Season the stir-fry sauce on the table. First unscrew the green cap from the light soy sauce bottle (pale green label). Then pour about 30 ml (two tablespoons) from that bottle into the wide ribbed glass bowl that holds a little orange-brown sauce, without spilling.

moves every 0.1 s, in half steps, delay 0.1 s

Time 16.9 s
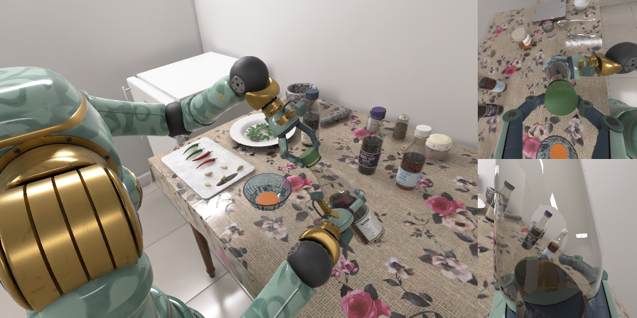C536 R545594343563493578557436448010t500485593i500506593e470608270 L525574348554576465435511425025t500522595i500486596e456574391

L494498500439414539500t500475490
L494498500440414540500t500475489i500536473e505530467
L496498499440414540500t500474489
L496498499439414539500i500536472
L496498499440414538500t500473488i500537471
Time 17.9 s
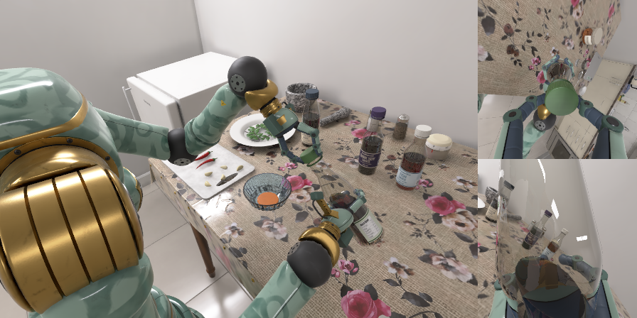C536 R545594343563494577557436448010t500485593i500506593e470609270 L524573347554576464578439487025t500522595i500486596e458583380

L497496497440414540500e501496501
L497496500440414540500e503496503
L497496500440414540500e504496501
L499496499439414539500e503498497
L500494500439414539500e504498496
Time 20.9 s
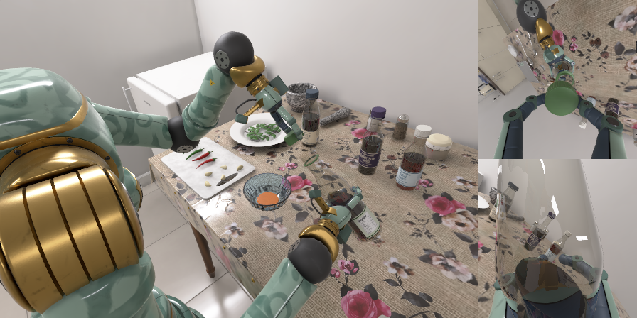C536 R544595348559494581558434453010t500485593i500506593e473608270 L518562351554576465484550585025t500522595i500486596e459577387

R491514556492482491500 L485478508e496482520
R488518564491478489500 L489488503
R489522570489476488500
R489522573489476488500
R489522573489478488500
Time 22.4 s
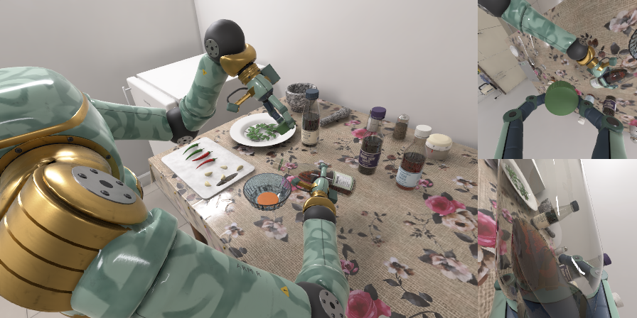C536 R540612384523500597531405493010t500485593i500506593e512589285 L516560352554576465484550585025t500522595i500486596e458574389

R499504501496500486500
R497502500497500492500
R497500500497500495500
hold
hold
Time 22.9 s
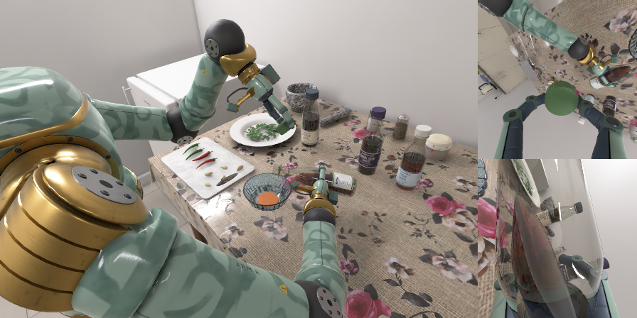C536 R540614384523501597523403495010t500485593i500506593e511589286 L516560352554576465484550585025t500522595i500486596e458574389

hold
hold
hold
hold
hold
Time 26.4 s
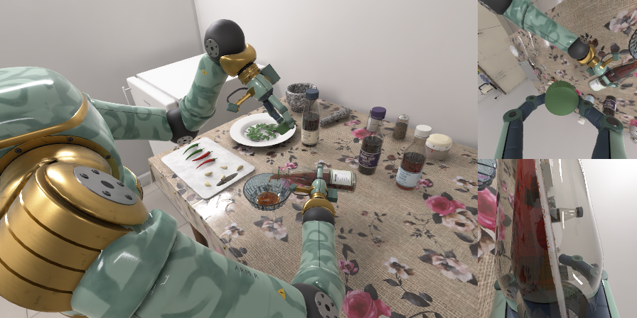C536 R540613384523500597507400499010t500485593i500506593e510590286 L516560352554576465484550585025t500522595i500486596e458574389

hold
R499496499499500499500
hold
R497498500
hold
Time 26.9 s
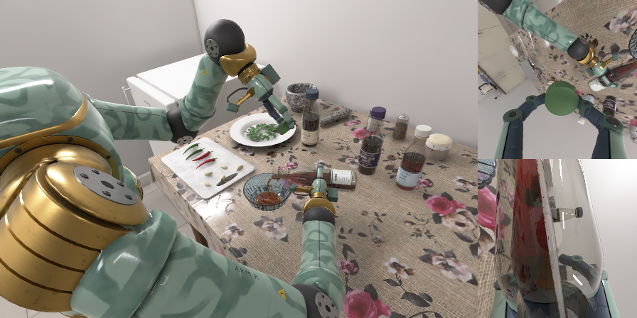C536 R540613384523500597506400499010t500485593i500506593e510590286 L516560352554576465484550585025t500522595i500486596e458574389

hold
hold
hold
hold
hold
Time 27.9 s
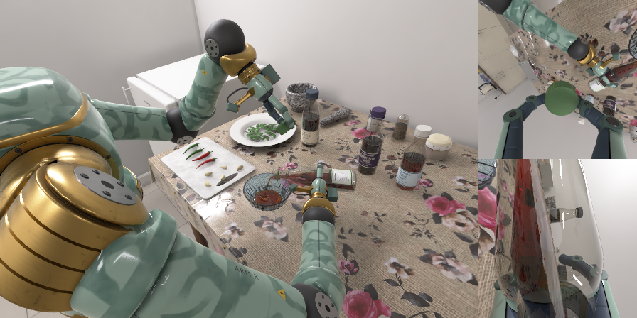C536 R540613384523500597506400499010t500485593i500506593e510590286 L516560352554576465484550585025t500522595i500486596e458574389

hold
hold
R497496500500500497500
hold
hold
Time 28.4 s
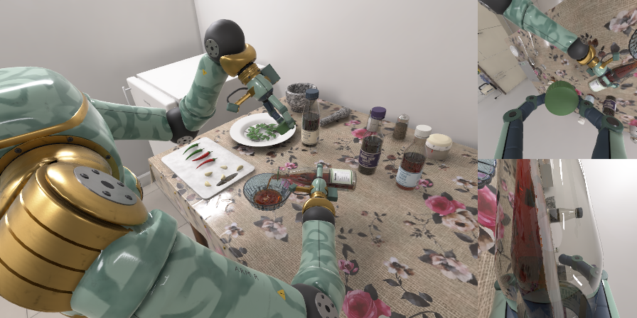C536 R540612384523500597505400499010t500485593i500506593e510590286 L516560352554576465484550585025t500522595i500486596e458574389

hold
hold
hold
hold
hold
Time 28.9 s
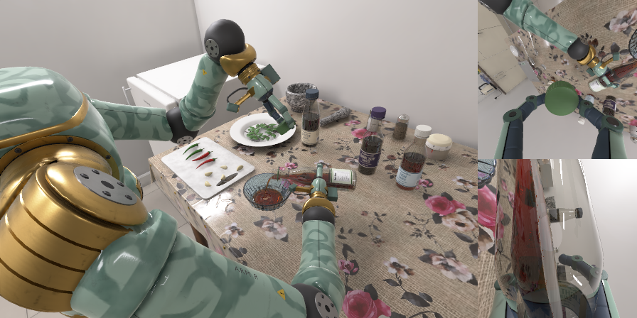C536 R540612384523500597505400499010t500485593i500506593e510590286 L516560352554576465484550585025t500522595i500486596e458574389

hold
hold
R496496499
hold
R499500499502500510500
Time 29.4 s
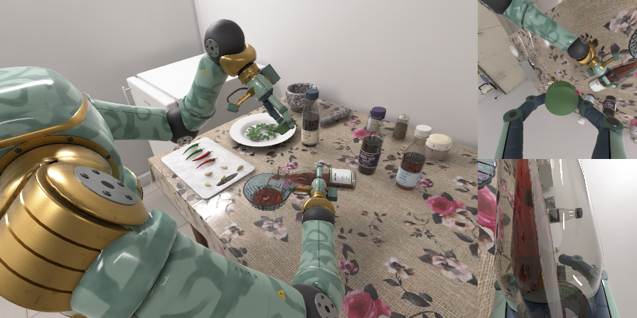C536 R539612384523500597505400499010t500485593i500506593e510590285 L516560352554576465484550585025t500522595i500486596e458574389

R500504500504500520500
R500502500504500528500
R499494499506500532500
R496486499508500534500
R494480500506500529500
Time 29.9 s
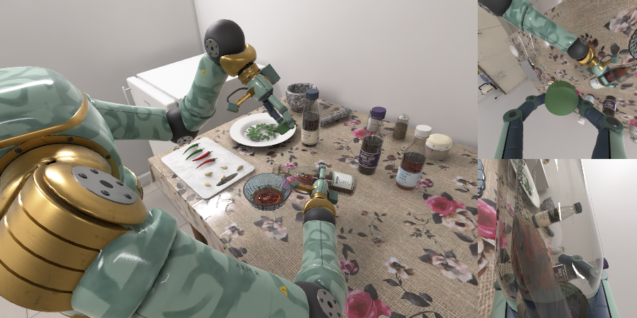C536 R540612384523500597530405493010t500485593i500506593e511589286 L516560352554576465484550585025t500522595i500486596e458574389

R494480500504500522500
R494484500504500517500
R494490500502500510500
hold
hold
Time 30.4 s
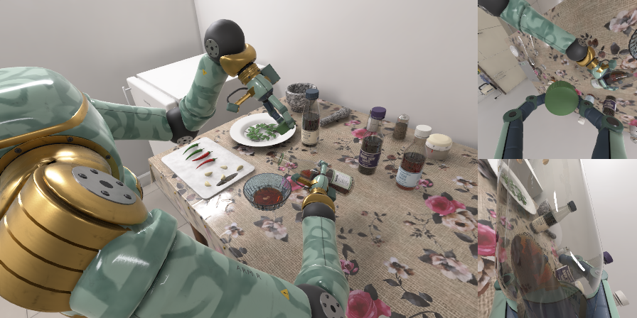C536 R539610384523500597542410490010t500485593i500506593e512589285 L516560352554576465484550585025t500522595i500486596e458574389

hold
Lt500473489i500537469
hold
hold
hold
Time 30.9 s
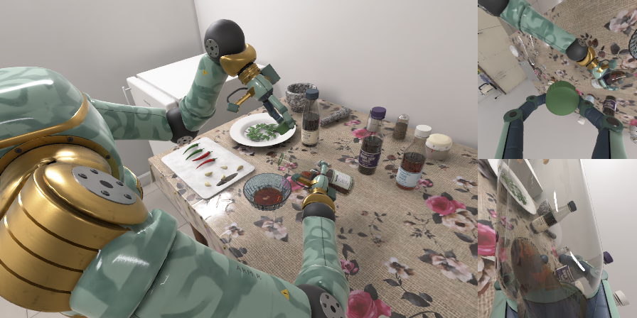C536 R539610384523500597542410491010t500485593i500506593e512589285 L516560352554576465484550585025t500523596i500487596e458574389

hold
hold
hold
hold
hold
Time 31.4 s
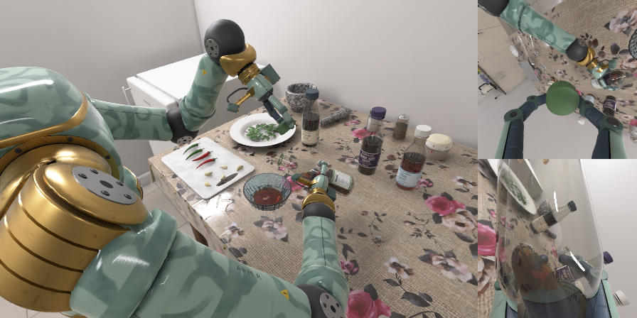C536 R539610384523500597542410491010t500485593i500506593e512589285 L516560352554576465484550585025t500523596i500487596e458574389

hold
hold
hold
R500496497503502505500 L489510506503502503500e491496516
R504494496505506512500 L480524514506504508500e478496531
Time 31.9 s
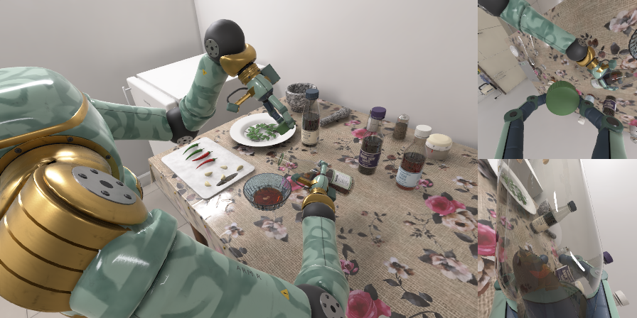C536 R539610384523500597543411489010t500485593i500506593e512589284 L516561353553577465485550585025t500523596i500487596e457574391

R508494494508510518500 L467540522511506512500e469504532
R511494494511512523500 L460552526514508515500e460506536
R514492491514512529500 L456560531515510516500e454506540
R514492491516514530500 L454564534515510516500e452510533
R514492491514514529500 L452566533517510517500e451506534
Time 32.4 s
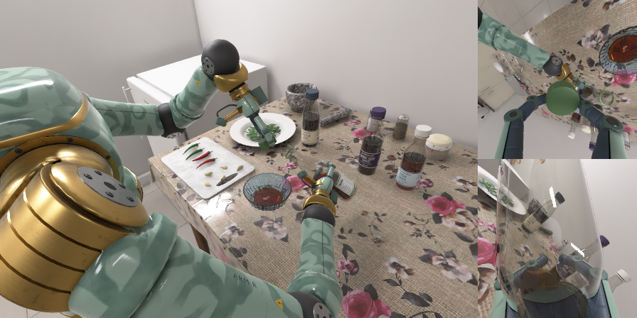C536 R543609382532496595559422476010t500485593i500506593e509592284 L507573359542586471485538591025t500523596i500487596e449575398

R514492491514514529500 L452564533515510519500e451498534
R514492491514514529500 L452564533515510519500e453502525
R515492492514514529500 L454564531517510517500e456510517
R515490492516514530500 L454566531517510517500e458512514
R516490491516514530500e477520511 L455564532515508516500
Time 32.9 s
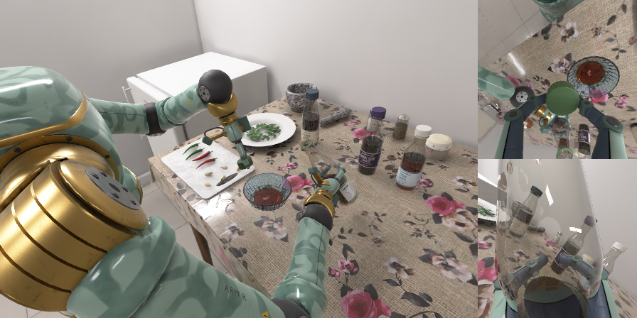C536 R548607379547493588574448457010t500485593i500506593e502598285 L494593369522596482489521597025t500523596i500487596e434577406

R515492489514514529500e472520513 L455564532514508518500
R515492489514514529500e474516514 L455566532517510517500
R515492489516514530500e488508511 L452566533517510517500
R516492491516514530500 L454566531517510517500
R516492491514516529500 L463570526514508515500
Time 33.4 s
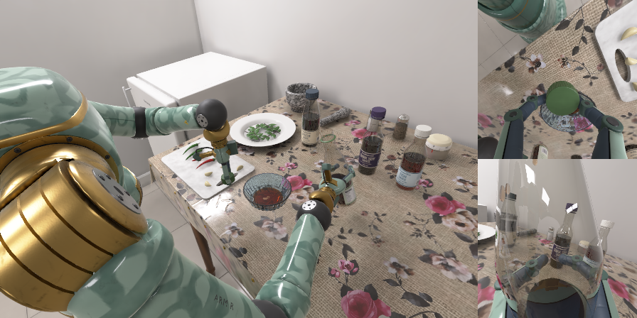C536 R553606377558495581578474443010t500485593i500506593e497601287 L482609378507600494495507600025t500523596i500487596e425579408

R516496491513514530500 L473576519509506511500
R514512491511512526500 L482576511506502505500
R509530492510510519500 L492570503503500503500
R504540496506506511500 L497556500
R500542497e468516530 L499542499t500472487i500535470
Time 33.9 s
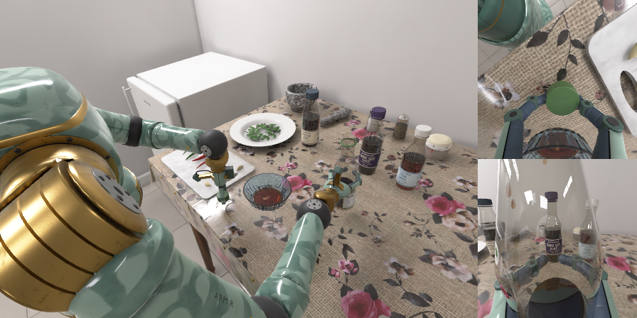C536 R557610375568501574574498433010t500485593i500506593e497601288 L477629381500600500498500600025t500523596i500487596e419584406

R499532499e487506518 L499528499
R499516499499500501500e502498507 L500514497
R499504499 L500504497
L499500499
R499498499
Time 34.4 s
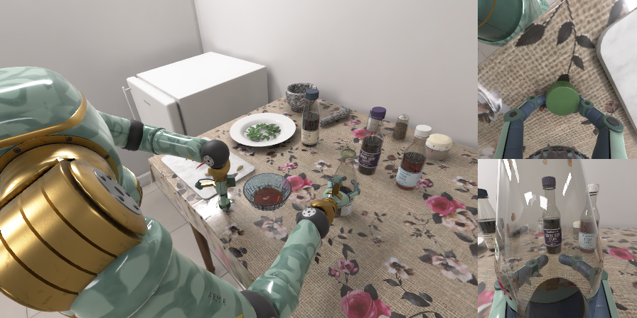C536 R557616375568502574574499432010t500485593i500506593e493603291 L477634381500600500498500600025t500523596i500487596e419586405

hold
hold
hold
L499500499
R501498499
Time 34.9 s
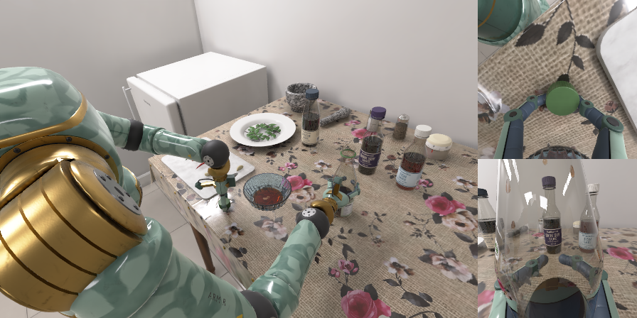C536 R557616375568502574574499432010t500485593i500506593e493603291 L477634381500600500498500600025t500523596i500487596e419586405

hold
hold
hold
R499500499t500514494i500489496 Lt500485496i500522489
Rt500501500i500499500 Lt500501500i500501500
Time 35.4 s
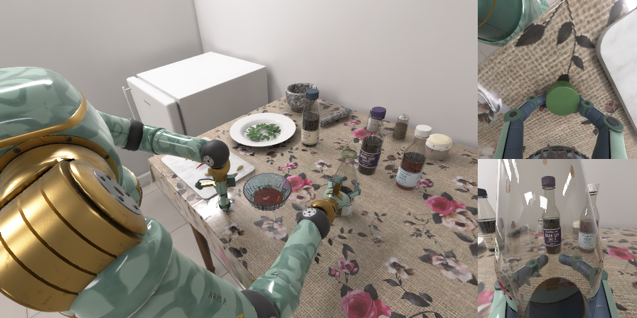C536 R557616375568501574574499432011t500485593i500507593e493603291 L477634381500600500498500600025t500523596i500487596e419586405

Rt500498500i500502500 Lt500502500i500498500
Rt500497500i500503500 Lt500503500i500496500
Rt500491501i500513502 Lt500508500i500484501
Rt500476502i500530503 Lt500512500i500480500
R499498499501500499500t500464499i500544499 Lt500512500i500478500
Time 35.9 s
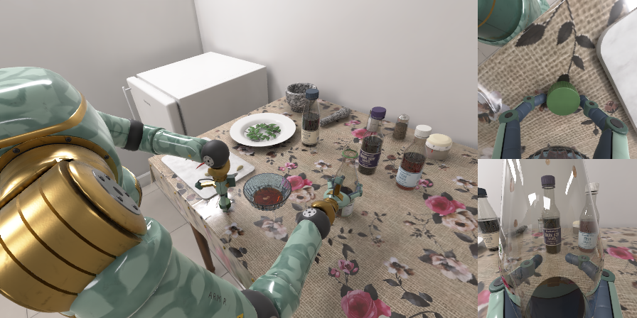C536 R557616375568502574574499432039t500471596i500522596e493603291 L477634382500600500498500600043t500532596i500479596e419586405

Rt500477500i500531499 Lt500504500i500480499
Rt500492499i500513498 Lt500499500i500485499
Rt500502501i500500501
R490496491t500503501i500498501 L499488499t500495501i500498501
R476494476 L499468499t500488501i500515502
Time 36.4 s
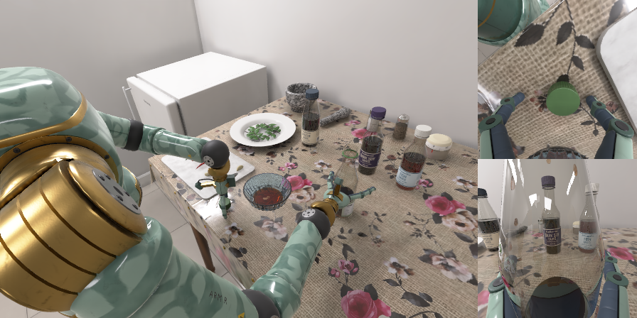C536 R556616374568501574574499432083t500450596i500550596e493603291 L477634382500600500498500600066t500535596i500459595e419586405

R461490457t500501500 L494444498501500496500t500480498i500531498
R445486438499500501500 L488426492505500488500t500473493i500543489
R444476434496500504500t500499500 L478426489509500481500t500507500i500497500
R451464446492500509500 L469442486512500471500
R464464462489500512500 L465460485514500469500
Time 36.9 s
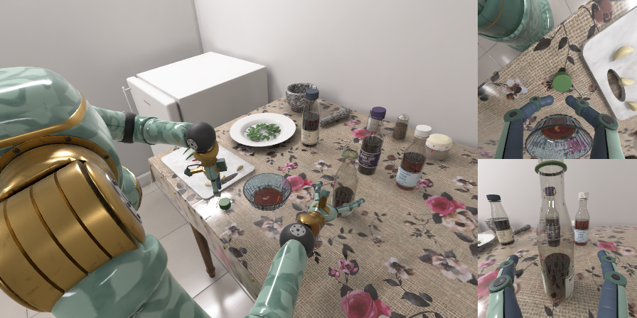C536 R544611361568505573574500432083t500450596i500549597e491602271 L473618380514599506498494600035t500525596i500480596e413581409

R476470476489500512500 L469470486511500472500t500506500
R485480487492500509500 L477476490509500478500
R494490495 L483482493508500485500i500498500
L488490495505500491500
L493496496
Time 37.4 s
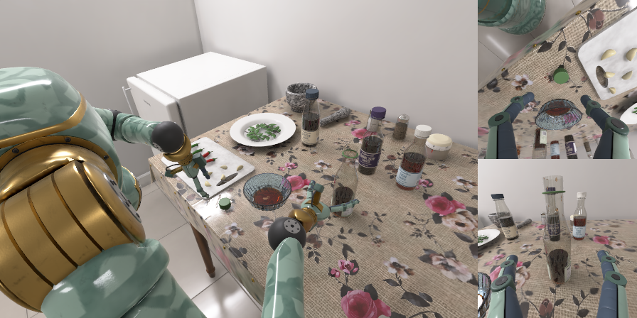C536 R541607357567514573574500432083t500450596i500549597e497597265 L468612378531594514496487599051t500531596i500469597e405580410

L497498497
hold
hold
hold
hold
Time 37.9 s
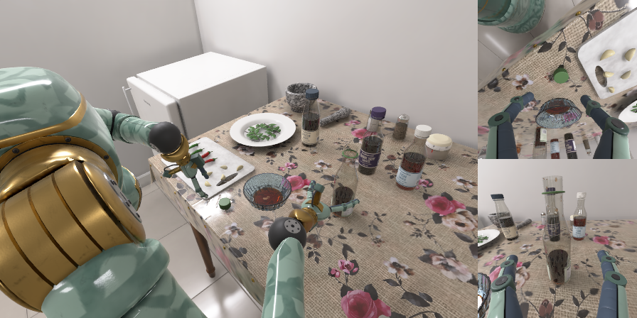C536 R541607357567514573574500432083t500450596i500549597e497597265 L468612378531594514496487599051t500531596i500469597e405580410

L501500499
hold
L499500499
hold
hold
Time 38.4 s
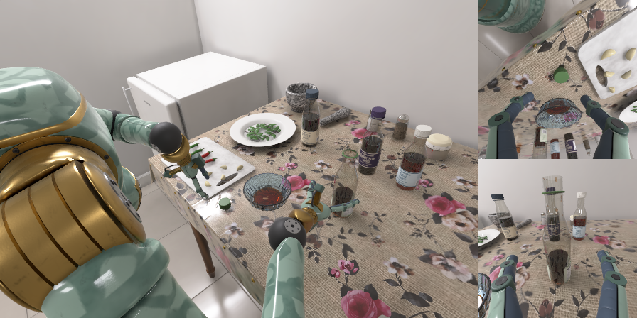C536 R541607357567514573574500432083t500450596i500549597e497597265 L468612377531594514496487599051t500531596i500469597e405580410

hold
hold
hold
hold
hold
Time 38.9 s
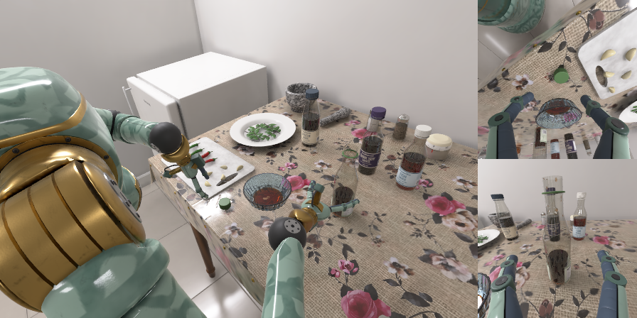C536 R541607357567514573574500432083t500450596i500549597e497597265 L468612377531594514496487599051t500531596i500469597e405580410

hold
hold
hold
hold
hold
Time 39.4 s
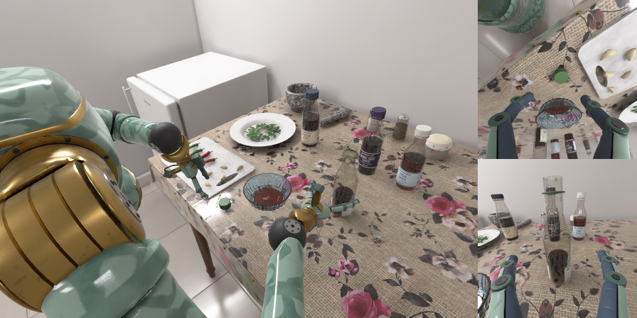C536 R541607357567514573574500432083t500450596i500549597e497597265 L468612378531594514496487599051t500531596i500469597e405580410

hold
hold
hold
hold
hold
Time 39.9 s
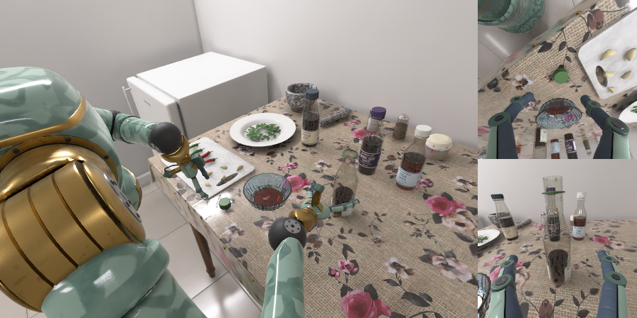C536 R541607357567514573574500432083t500450596i500549597e497597265 L468612377531594514496487599051t500531596i500469597e405580410

done
